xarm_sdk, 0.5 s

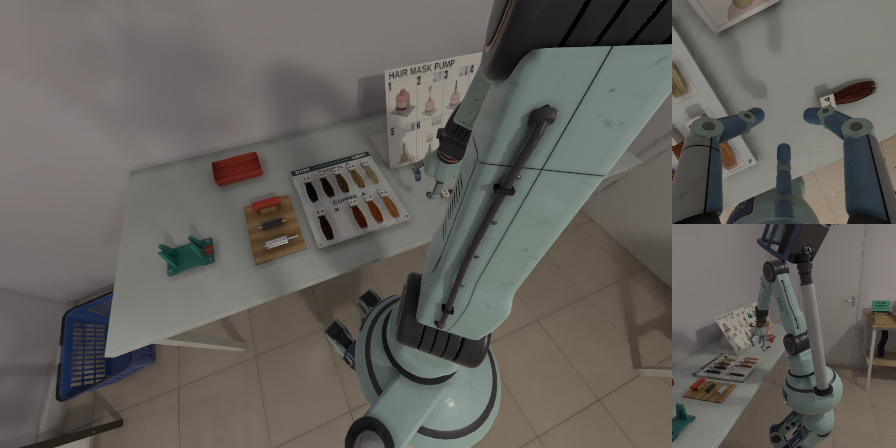R 185 -350 79, 13 -22 -97, -96 -26 -7, 51, tips 0 -34 146, 29 17 146, -29 16 146. Base. Camera 27 165 598, 39 -34 -86, -66 -75 0
arm.set_servo_cartesian([185.4, -349.6, 78.9, -175.7, -14.1, -75.9])
arm.set_gripper_position(304)
arm.move_thumb(0.0, -33.7, 146.4)
arm.move_index(29.0, 16.9, 146.2)
arm.move_middle(-28.6, 16.3, 146.2)
base.move(0.0, 0.0, 0.0)

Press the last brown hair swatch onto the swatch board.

arm.set_servo_cartesian([153.3, -397.7, 76.3, -176.1, -2.9, -126.2])
arm.set_gripper_position(302)
arm.move_thumb(0.0, -33.4, 146.2)
arm.move_index(28.3, 17.6, 146.1)
arm.move_middle(-28.9, 16.4, 146.2)
base.move(0.0, -0.2, 0.0)
